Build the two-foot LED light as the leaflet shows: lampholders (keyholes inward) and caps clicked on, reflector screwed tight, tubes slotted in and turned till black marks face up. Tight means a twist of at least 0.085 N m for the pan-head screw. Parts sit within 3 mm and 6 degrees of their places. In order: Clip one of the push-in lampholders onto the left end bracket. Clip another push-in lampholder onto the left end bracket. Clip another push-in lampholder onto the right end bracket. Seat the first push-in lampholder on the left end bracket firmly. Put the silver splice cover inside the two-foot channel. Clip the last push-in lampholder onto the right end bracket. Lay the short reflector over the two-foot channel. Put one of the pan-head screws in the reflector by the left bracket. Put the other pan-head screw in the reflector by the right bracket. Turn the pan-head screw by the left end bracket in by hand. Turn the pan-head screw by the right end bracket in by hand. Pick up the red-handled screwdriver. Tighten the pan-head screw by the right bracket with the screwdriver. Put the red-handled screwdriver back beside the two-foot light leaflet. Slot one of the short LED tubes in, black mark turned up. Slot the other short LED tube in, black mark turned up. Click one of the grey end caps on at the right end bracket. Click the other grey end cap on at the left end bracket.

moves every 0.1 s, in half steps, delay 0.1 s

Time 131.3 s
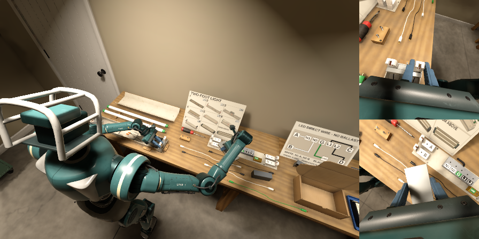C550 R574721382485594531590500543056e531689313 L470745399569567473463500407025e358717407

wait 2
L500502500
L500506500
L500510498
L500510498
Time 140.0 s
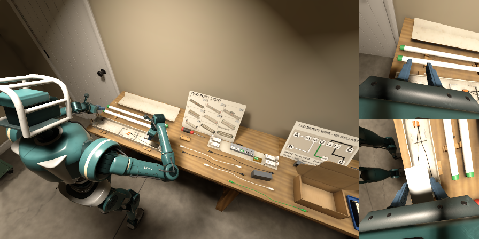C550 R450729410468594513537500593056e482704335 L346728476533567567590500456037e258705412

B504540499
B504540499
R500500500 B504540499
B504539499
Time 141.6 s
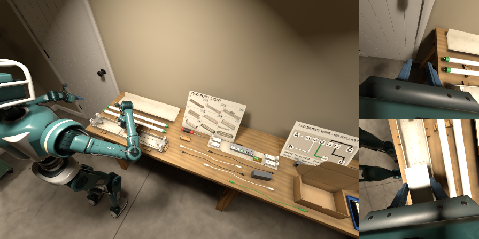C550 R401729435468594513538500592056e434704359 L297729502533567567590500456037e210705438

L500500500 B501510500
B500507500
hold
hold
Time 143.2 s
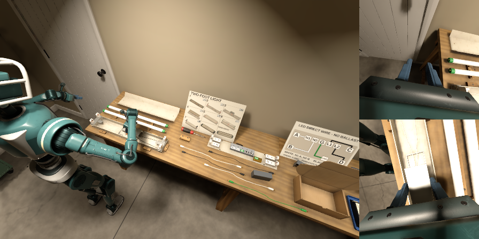C550 R408744433468594513538500592056e431704351 L294728504533567567590500456037e207705440

hold
R482500507504498494500
R463502516509498488500
R449506522511500484500
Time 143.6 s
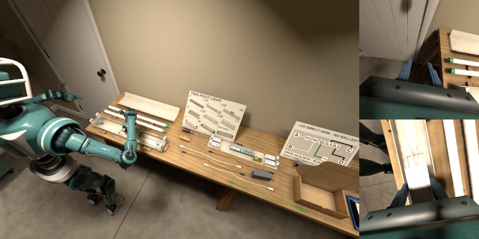C550 R404745435472595516537496593056e431705353 L294728504533567567590500456037e207705440

R451514522511500486500
R465526514508500490500
R484534505
R494536500
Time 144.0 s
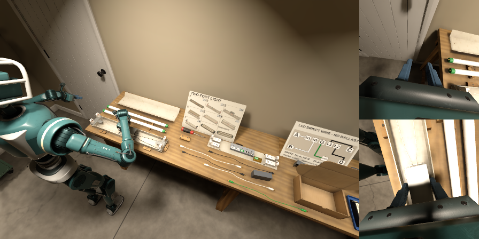C550 R397750438479595521537488592056e428709354 L294729504533567567590500456037e207705440

R498530500
R500518500
hold
hold
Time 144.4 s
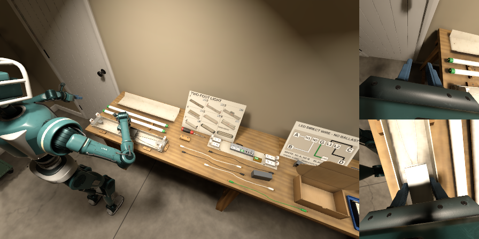C550 R396754438479595521537488592056e427710354 L294728504533567567590500456037e207705440

hold
R500502500
R500506500
R500510500
R500510500e492510498
R500510500500500498500e492510498
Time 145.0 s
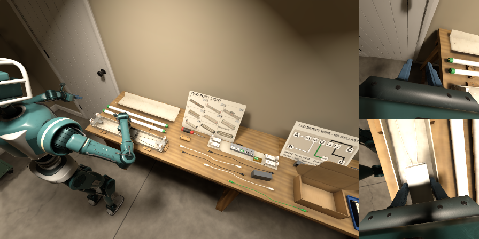C550 R397755438479595521537488592056e426711354 L294728504533567567590500456037e207705440

R500510498
R500500500500500500500
R500498498498500500500
hold
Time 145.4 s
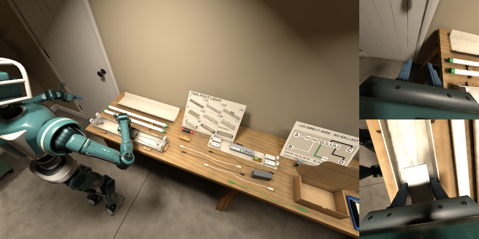C550 R396756438479595522537487592056e426711353 L294729504533567567590500456037e207705440

R500498500
hold
hold
hold
R500498500
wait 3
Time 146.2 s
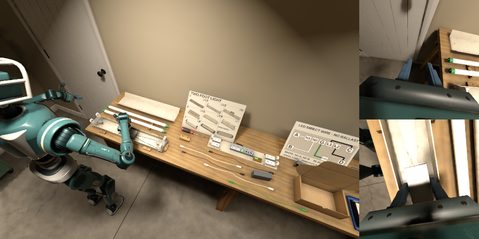C550 R396756438479595521537488592056e426711353 L294728504533567567590500456037e207705440

R498498500
R496500502
R492500504
R492500504
R492500504
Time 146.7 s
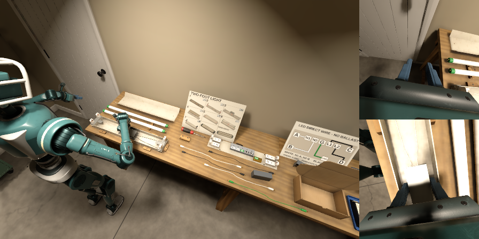C550 R395756438479596521537488592056e426712354 L294728504533567567590500456037e207705440

R490500504
R500500500
hold
hold
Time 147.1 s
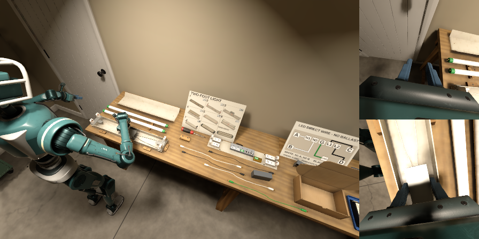C550 R395756439479595521537488592056e426712354 L294729504533567567590500456037e207705440

hold
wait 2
R500502498504500508500
R502504498505500514500
R500504496
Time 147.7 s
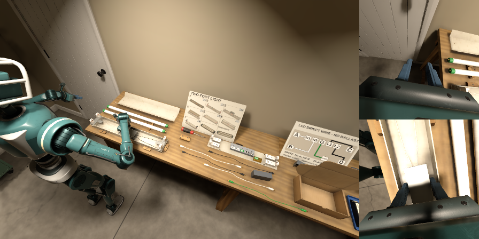C550 R396756438474594523538488592056e426711352 L294728504533567567590500456037e207705440

R498500494502500502500
R496500494
R498500496498500502500
R500502498492500504500
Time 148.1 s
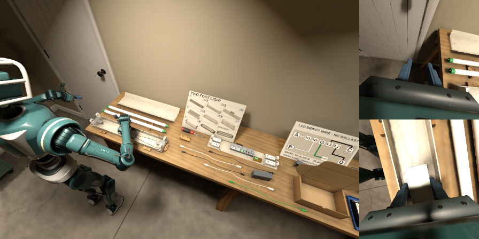C550 R395756437473593524538488592056e426711351 L294729504533567567590500456037e207705440

R500504498486500505500
R502504500484500505500
R502504502486500505500
R502504502492500504500
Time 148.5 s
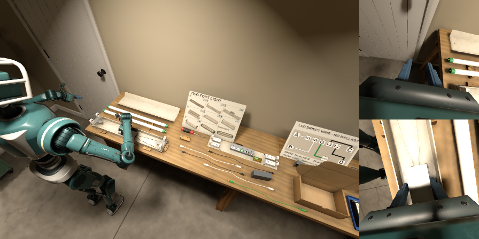C550 R396757438469594514538499592056e426712356 L294729504533567567590500456037e207705440

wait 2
R500502500
hold
R500502502500500502510
R500502502500500502507
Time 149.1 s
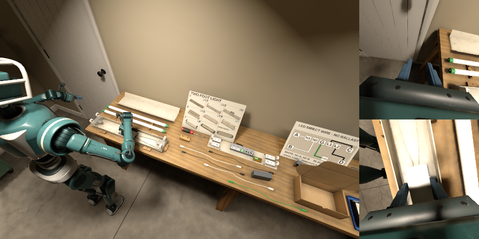C550 R396757438469594513538500592056e425712357 L294728504533567567590500456037e207705440

hold
R500500500502500500500
R500486500 L510502500502504504481
R502460500 L526504499502510510500
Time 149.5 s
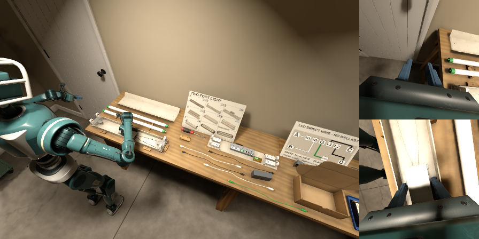C550 R395757438468594513538500592063e426712357 L294729504533567567589500455037e208705440

R520444509502500494460 L544508500503516518500
R551442522509502486460 L558512501505520524500
R581458534515504479464 L568514499507524526500
R600482542517506473500 L568514499507526528500
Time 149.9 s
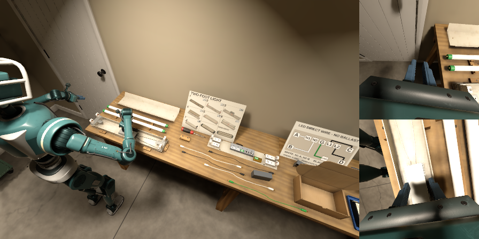C550 R403746441475595518539493592040e430707358 L304731504532569565582514445018e219711447

R608496547519508469500 L568514499507526528500
R610500547519508469500 L568514499505526528500
R610500545519508469500e502496504 L568514499505526528500
R610500545519506469500 L568512499507526528500
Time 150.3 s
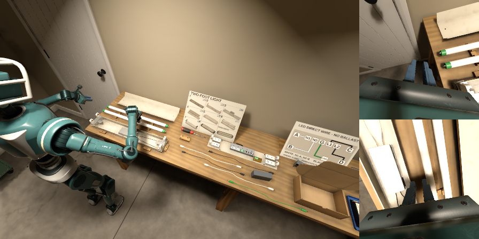C550 R425745450497595531540473587018e431704359 L319734504528573562566532432018e234713455

R610500547519506469500 L568512499507524526500
R608498547519508469500 L568514499505524526500
R604502545519508469500 L568514499505526528500e566472539
R600508542519506471500 L568514499505526528500e564454547
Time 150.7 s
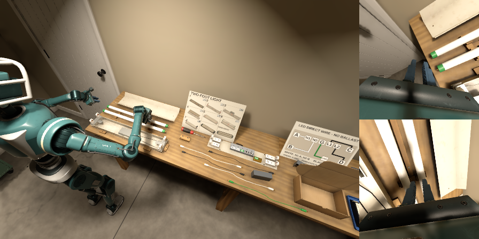C550 R449745460520588543536452580018e431704362 L334737503524576560544547423018e250710461

R583518534515504475500 L566514499507526528500e566446545
R557524525511504482500 L568514499507526528500e570444537
R529522513506502490500 L566512499505524526500e573444529
L566512499505524526500e577456517
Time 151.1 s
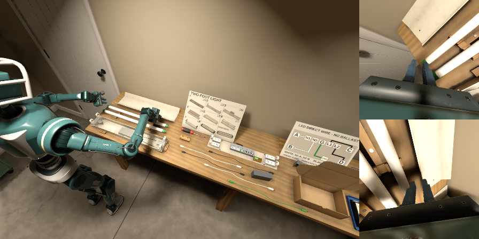C550 R464748466534580550531440574018e430705365 L348740504519578560518558420018e265698469

L566514499505526528500
L566514499505526528500e582468498
L566516499505524526500e580464494
L562520501505524524500
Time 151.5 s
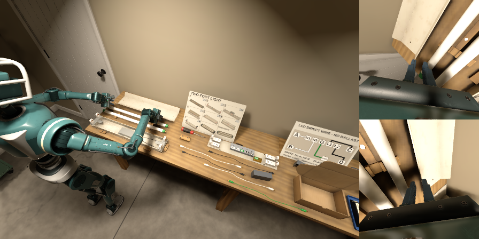C550 R465749466535579551530439574018e430706365 L362743504513579560491561422018e283691469

L554524500505522522500
L540526500503516516500
L524520499502510508500
L510510498502504504500
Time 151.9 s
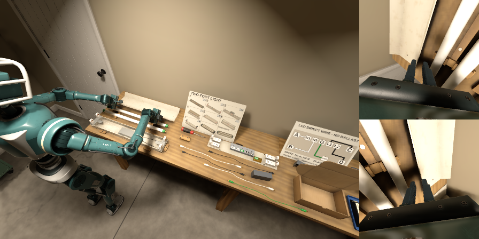C550 R465749466535579551530439574018e430706365 L373748504510579561471561426018e294691465

hold
hold
hold
R512508511 L503514512
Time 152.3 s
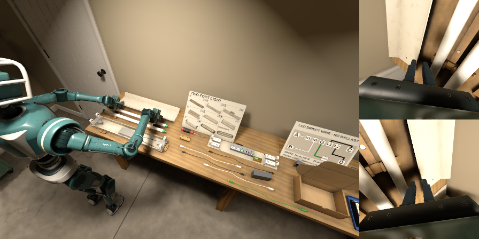C550 R465749466535579551530439574018e430706365 L373749504510578561470561427018e295691464

R521518519502502500500 L507526524e516500491
R521526521 L507532528500498500500e521494489
R517526519 L507530528
R513524515 L505526522
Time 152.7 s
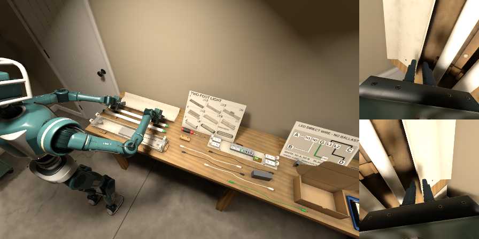C550 R469753470535578551531439573018e428707370 L374754508509578561470561426018e299691462

R509520514 L503522516
R506512508 L504514510
hold
hold
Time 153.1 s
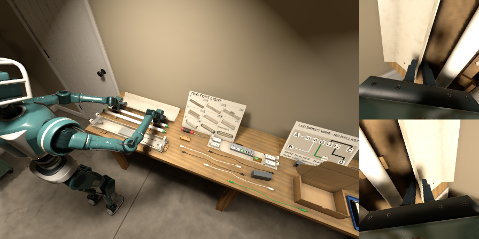C550 R470757473535578551531439573018e427707373 L375758512509578561470561426018e301692460

R500498498500502500482 L498498500500500498482
hold
R500500500 L500500500500500500500
hold
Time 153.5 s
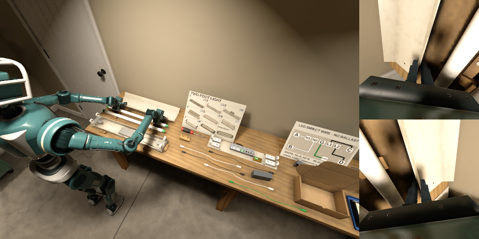C550 R470756472536578551531439573002e427707373 L375758512510578561471561427002e301692460

hold
hold
R498480500 L498478496
R494456498500498500500 L492456492
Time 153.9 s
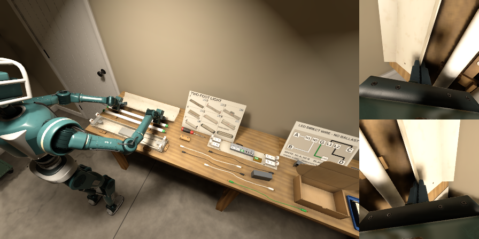C550 R470756472535579550531439573002e427707373 L375757511509579561470560426002e300691461

R484436495502494498500 L479436477502496500500
R472434489502490498500 L460436454502490500500
R463446486500486500500 L447446438502486500500
R458460488500484500500 L441458431500484500500
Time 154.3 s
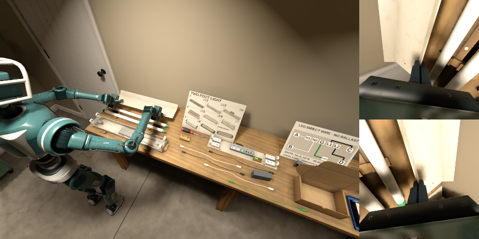C550 R465743470532578553526439575002e431703367 L367744503505579562476561424002e291686468

R456468488500484500500 L439466427500484500500
R456466488502484500500 L441466427502484500500e469486517
R458468488502484500500 L445466430502484500500e481472515
R460470490500486500500 L449470436502486500500e489456516
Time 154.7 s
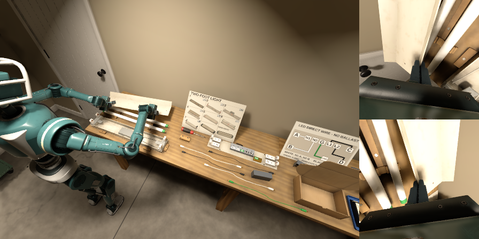C550 R456736467525578557516439577002e433701361 L355737487498579562486561422002e285683471

R468476493500488500500 L460478452500490500500e497456512
R478484495500492500500 L471484467500494502500e502462508
R490492498 L485490481502496502500e502476504
R498496500 L494496494
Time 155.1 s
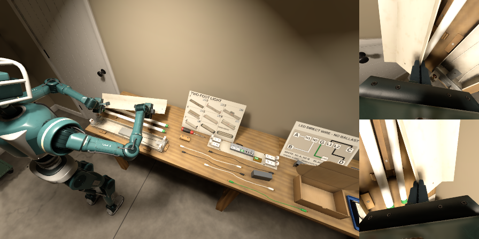C550 R451733466521579558511439578002e434699360 L349734480494579561491560421002e285676473

hold
hold
B496501496
B486505486
B472510472
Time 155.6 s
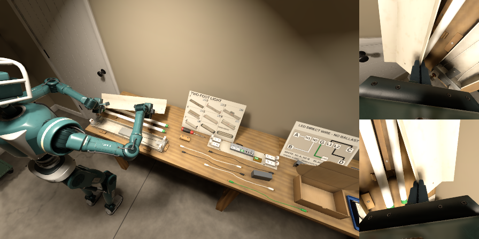C550 R451733465522579558512439578002e432699356 L350734479494579561490560421002e285676472

B458515460
B449519451
B446520448
B448520449
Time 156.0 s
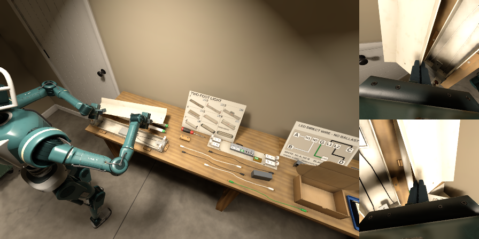C550 R448733432529578555521439576002e415699324 L349734459502579562480561423002e284676459

B455517455
B467512467
L500502504 B481507481
hold
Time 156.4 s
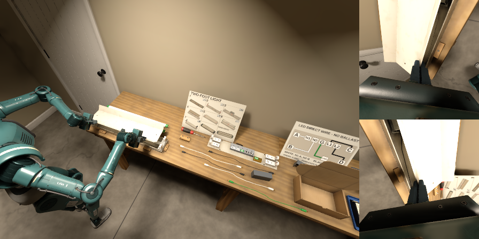C550 R441732401535578551530439573002e399699301 L346733439509579561472561426002e283676449

hold
hold
hold
hold
